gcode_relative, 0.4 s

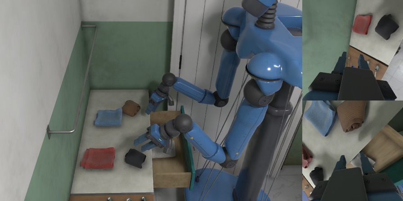R 470 -202 855, 42 5 -91, -59 -74 -31, 46. L 534 226 1019, 76 -9 -64, -64 0 -77, 39. Base. Camera 543 1187 2014, -4 -79 -62, -100 4 2

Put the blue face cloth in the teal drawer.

T1 G91 G1 X52.4 Y-1.4 Z5.4 A5.5 B1.8 C-15.0 S48.7
